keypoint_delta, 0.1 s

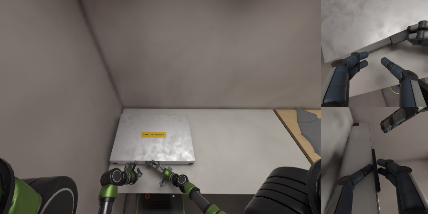R -52 911 207, -84 -7 53, 6 -100 -4, 8, tips 0 -11 144, 12 14 147, -12 14 147. L -167 861 171, 0 86 51, 88 24 -41, 28, tips 0 23 145, 12 -22 147, -12 -22 147. Base. Head 0 52. Camera 1004, 0 79 62, 100 0 0

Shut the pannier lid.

R501502500500504500500495499t500498501i500500500m500500500 L500500500496499502504501498t500500500i500500500m500500500 B500500500
